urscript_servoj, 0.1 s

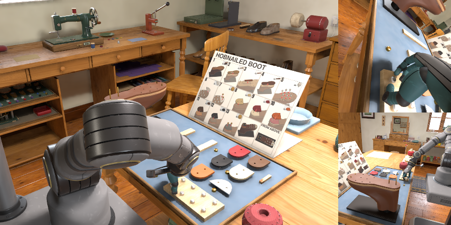R joints 101 50 79 144 -34 21 -53, 336 0 19, 0 0 -100, 58 82 0, 13, tips 14 22 90, 15 57 91, 5 37 62. Torso joints 501. Base. Camera -140 -553 609, 58 69 -43, 76 -64 -1
servoj([1.7581, 0.8672, 1.3821, 2.5208, -0.5894, 0.3738, -0.9217])
rq_move(215)
set_thumb([0.014, 0.022, 0.090])
set_index([0.015, 0.057, 0.091])
set_middle([0.005, 0.037, 0.062])
set_torso([0.501])
set_base([0.000, 0.000, 0.0000])

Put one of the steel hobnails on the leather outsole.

servoj([1.7465, 0.8673, 1.3653, 2.5197, -0.5956, 0.3642, -0.9228])
rq_move(216)
set_thumb([0.015, 0.023, 0.090])
set_index([0.015, 0.056, 0.092])
set_base([0.000, 0.000, 0.0001])
